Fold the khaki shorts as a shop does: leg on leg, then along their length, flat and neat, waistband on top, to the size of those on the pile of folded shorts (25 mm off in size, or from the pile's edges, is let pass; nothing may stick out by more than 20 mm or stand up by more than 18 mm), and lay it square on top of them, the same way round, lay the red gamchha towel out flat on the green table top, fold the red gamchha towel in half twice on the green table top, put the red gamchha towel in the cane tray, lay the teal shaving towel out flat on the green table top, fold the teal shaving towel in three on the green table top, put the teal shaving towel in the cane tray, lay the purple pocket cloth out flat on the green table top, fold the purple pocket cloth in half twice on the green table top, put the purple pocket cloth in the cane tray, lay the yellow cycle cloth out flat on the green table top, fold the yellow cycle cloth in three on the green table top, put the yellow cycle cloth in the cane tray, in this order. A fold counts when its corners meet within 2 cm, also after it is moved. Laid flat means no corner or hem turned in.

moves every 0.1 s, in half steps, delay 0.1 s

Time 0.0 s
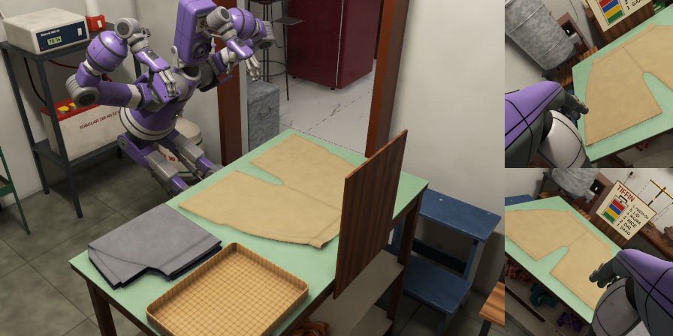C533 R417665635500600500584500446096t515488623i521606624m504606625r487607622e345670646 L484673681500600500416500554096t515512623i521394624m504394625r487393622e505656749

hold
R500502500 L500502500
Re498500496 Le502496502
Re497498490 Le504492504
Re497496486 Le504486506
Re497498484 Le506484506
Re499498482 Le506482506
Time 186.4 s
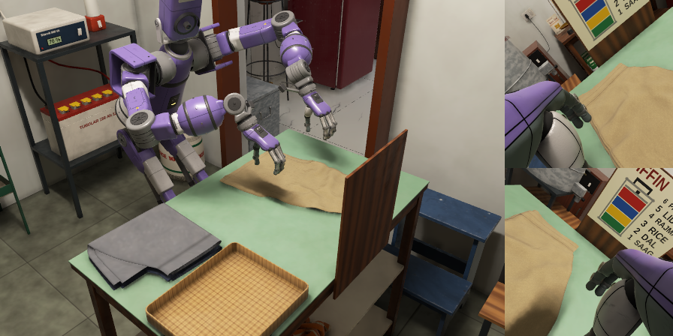C533 R506706576504600498583495445070t515505624i521589625m504589625r487590622e411676583 L550705627503600495435506575070t515496624i521411625m504411625r487410621e527639720

hold
hold
hold
R508510506500502500500 L498510494500498500500
R515522513500504502500 L495524488502496502500
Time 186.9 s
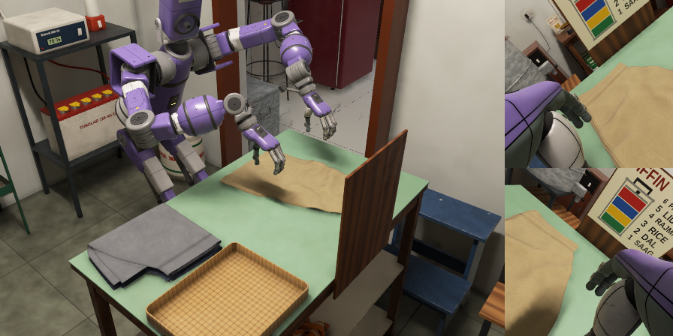C533 R506706576504600498583495445070t515505624i521589625m504589625r487590622e411676583 L551706627503600495434506575070t515496624i521411625m504411625r487410621e527639720

R523536519502506502500 L493538482502494502500
R527546520502508502500 L491548481502492502500
R527554522502510502500 L489556481502490502500
R523554519502510502500 L493556484502490502500e498522464
R517554515502508502500 L493554486502490502500e496520464
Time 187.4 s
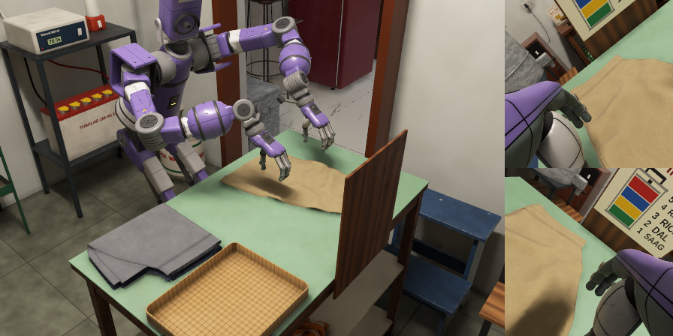C533 R512717581502600499579498439070t515505624i521589625m504589625r487590622e418682587 L548717622502600498429503571070t515496624i521411625m504411625r487410621e527645711

R513556511500508502500 L495556490502490502500
R508556506500508502500 L498558494502492502500
R504554502e505518510 L500556498502494502500
R500546500 L500548500
R500534500 L500534500
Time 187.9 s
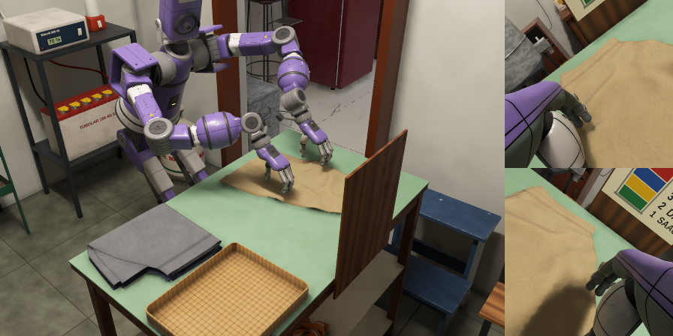C533 R515731583500600500576500435070t515505624i521589625m504589625r487590622e421687589 L548731621500600500425500566070t515496624i521411625m504411625r487410621e527652705

R500520502 L500520500
hold
hold
hold
R500504498 L500504500
R500510498 L500508500
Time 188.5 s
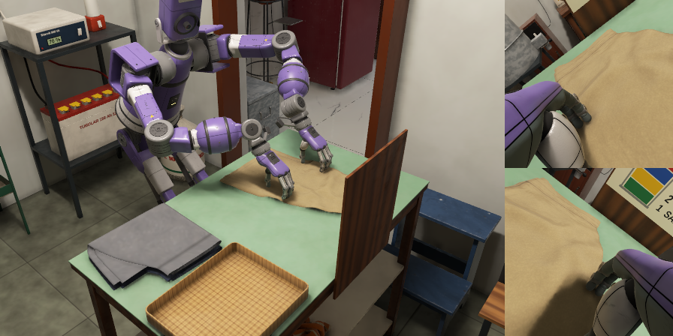C533 R515735583500600500576500435070t515505624i521589625m504589625r487590622e420689590 L548735620500600500425500566070t515496624i521411625m504411625r487410621e527654705

R500514500 L500512500
R500512500 L500512500
R500508500
L500508500
Rt500499500
Lm500499500
